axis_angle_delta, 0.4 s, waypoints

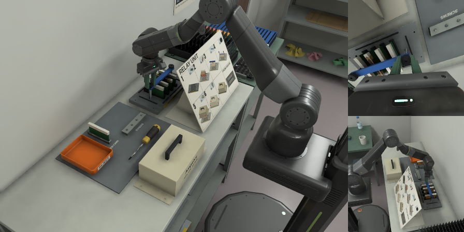R 681 -28 105, 0 0 -100, 28 96 0, 25. Base. Camera 74 901 934, 34 -66 -68, -87 -50 5

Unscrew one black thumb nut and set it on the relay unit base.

position: 0.0 0.1 0.2; rotation: 0.00 0.05 1.00 5.7; gripper: 0.0
base: 0.0 0.0 0.0
